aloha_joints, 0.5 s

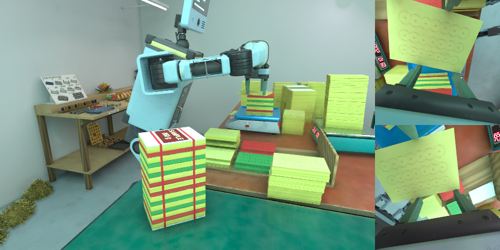R joints 118 9 -83 85 -85 100 12, 476 10 286, 0 -3 -100, 91 -41 1, 76. L joints 122 34 -88 102 -81 97 -46, 479 147 286, 1 2 -100, -91 41 0, 75. Torso joints 448. Base. Camera 355 -1272 464, -18 94 -27, 98 18 -2
[2.133, 0.602, -1.539, 1.779, -1.409, 1.687, -0.808, 0.68, 2.059, 0.151, -1.443, 1.489, -1.478, 1.754, 0.207, 0.69, 0.448, 0.000, 0.000, 0.000]

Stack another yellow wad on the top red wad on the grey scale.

[2.134, 0.602, -1.535, 1.784, -1.403, 1.684, -0.802, 0.68, 2.060, 0.151, -1.439, 1.496, -1.475, 1.749, 0.212, 0.69, 0.448, 0.067, 0.011, 0.241]
